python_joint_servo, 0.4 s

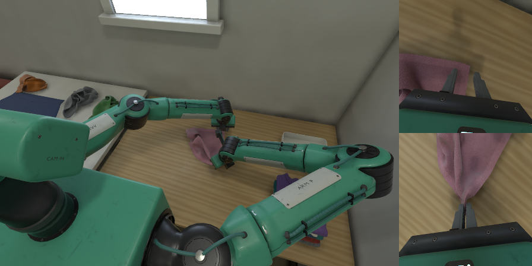R joints 95 51 -125 121 62 -45 34, 502 -197 63, 24 24 -94, 74 -68 1, 4. L joints 83 -19 -117 38 87 -63 73, 718 -163 44, 31 5 -95, 17 -99 0, 36. Torso joints 628. Base. Camera 16 -287 871, 60 22 -77, 28 -96 -5
right.servo_j([1.652, 0.890, -2.175, 2.118, 1.082, -0.791, 0.585])
right.gripper.move(0.004)
left.servo_j([1.443, -0.327, -2.048, 0.671, 1.517, -1.092, 1.279])
left.gripper.move(0.036)
torso.move(0.628)
base.move(0.000, 0.000, 0.000)

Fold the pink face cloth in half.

right.servo_j([1.652, 0.890, -2.175, 2.119, 1.082, -0.791, 0.583])
right.gripper.move(0.000)
left.servo_j([1.419, -0.337, -2.045, 0.631, 1.518, -1.094, 1.260])
